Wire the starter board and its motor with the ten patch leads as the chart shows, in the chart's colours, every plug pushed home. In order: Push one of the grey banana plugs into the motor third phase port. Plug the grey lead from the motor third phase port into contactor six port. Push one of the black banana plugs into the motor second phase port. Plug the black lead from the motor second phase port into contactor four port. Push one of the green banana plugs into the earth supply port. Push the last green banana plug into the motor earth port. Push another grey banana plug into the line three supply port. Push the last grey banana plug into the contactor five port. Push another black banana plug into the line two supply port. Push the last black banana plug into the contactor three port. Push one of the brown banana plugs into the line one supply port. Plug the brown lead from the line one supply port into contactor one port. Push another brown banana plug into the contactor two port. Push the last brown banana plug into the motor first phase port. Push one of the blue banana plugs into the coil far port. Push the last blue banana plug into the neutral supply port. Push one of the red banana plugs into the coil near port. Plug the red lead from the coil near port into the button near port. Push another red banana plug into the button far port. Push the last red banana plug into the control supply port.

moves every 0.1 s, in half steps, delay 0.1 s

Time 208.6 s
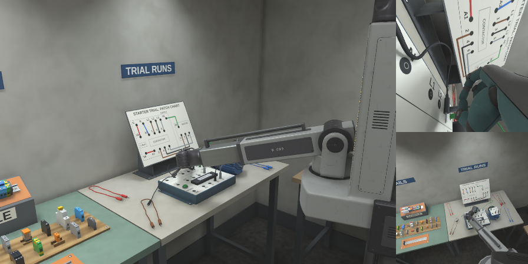C515 R488650638544566561449462577000t516542603i522550601m507533572r492529565l483531558e506619577

Ri499500500m500500504r499500502l501500504
Ri500500499m500500506r499500504l501501505
Rt501501499i500500499m500501505l501501505
R500494503499498498500r500501502l500500502
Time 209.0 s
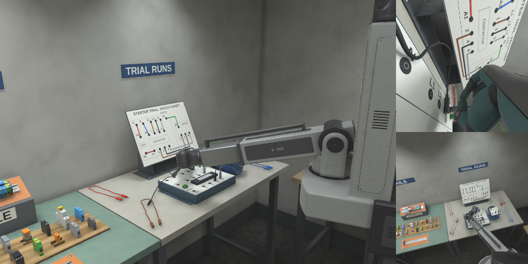C515 R488650638544566561449462577000t517541604i520552601m507533575r492529568l483531560e506619577

R499474506493490498500t501498500i500503501m499501505r500501503l501500504
R501460507486478499500t501494502i499508503m499502508r500501503l500501506
R502466512476464496500t500492502i498511503m499503508r499501503l500501505
R501478517469452494500t500493502m500502506r499501503
